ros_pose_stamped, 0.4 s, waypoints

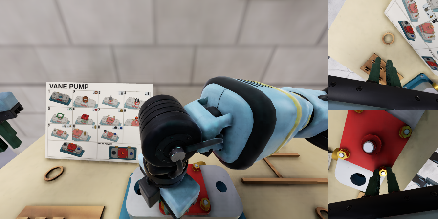R 354 -2 101, 0 0 -100, -77 -63 0, 16. L 441 386 186, 1 0 -100, 50 -87 0, 14. Base. Camera 236 0 408, 86 0 -51, 0 -100 0
right_pose: {position: {x: 0.3543, y: -0.0017, z: 0.1006}, orientation: {x: -0.904, y: 0.428, z: 0.003, w: 0.000}}
right_gripper: {position: 0.0162}
left_pose: {position: {x: 0.4412, y: 0.3862, z: 0.1859}, orientation: {x: 0.966, y: 0.258, z: 0.003, w: 0.000}}
left_gripper: {position: 0.0138}
base: {forward: 0.0000, left: 0.0000, turn_left: 0.000}

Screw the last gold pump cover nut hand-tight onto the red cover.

right_pose: {position: {x: 0.3546, y: -0.0025, z: 0.1005}, orientation: {x: -0.635, y: 0.772, z: 0.000, w: -0.004}}
right_gripper: {position: 0.0000}
left_pose: {position: {x: 0.4411, y: 0.3860, z: 0.1856}, orientation: {x: 0.966, y: 0.258, z: 0.003, w: 0.000}}
